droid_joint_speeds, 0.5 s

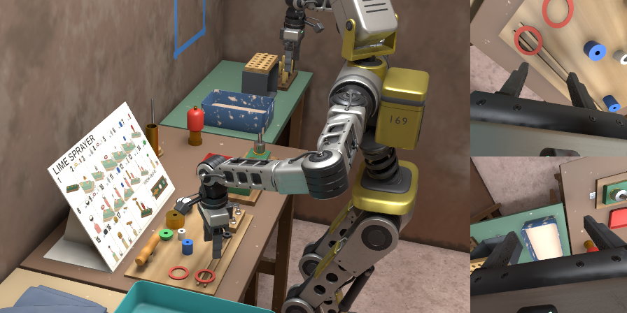R joints -9 103 27 124 -70 97 -141, 312 -346 280, 0 0 -100, 0 100 0, 110. L joints 89 94 -107 114 83 -73 -124, 311 441 75, 0 0 -100, 58 -81 0, 64. Torso joints 402. Base. Camera -106 1689 1021, 25 -85 -47, -95 -30 4

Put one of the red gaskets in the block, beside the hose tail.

[0.00, 0.00, 0.00, 0.00, 0.00, 0.00, 0.00, 0.00, 0.14, 0.07, -0.15, -0.28, 0.08, 0.04, -0.02, 0.41, -0.002, 0.000, 0.000, 0.000]
